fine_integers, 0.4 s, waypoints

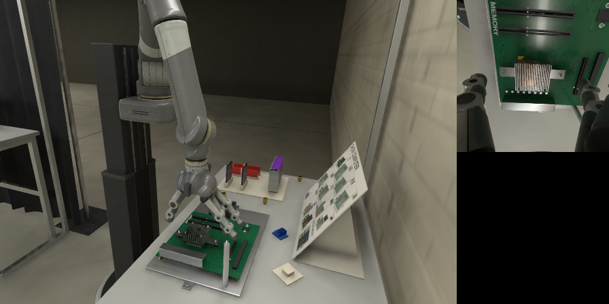R 380 -320 93, 0 2 -100, 100 1 0, 152, tips 0 -91 176, 30 121 160, 0 90 178, -30 122 159. Base. Camera 674 -950 566, -29 89 -34, 95 32 3
38013,-32044,9312,-22015,-22190,-234,15230,0,-9116,17648,3034,12100,15968,0,8997,17845,-3034,12152,15944,0,0,0

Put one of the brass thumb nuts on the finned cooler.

38735,-30737,10018,-23618,-21239,-276,13474,0,-7912,17551,3034,12500,15668,0,7784,17774,-3034,12497,15697,2,-1,4
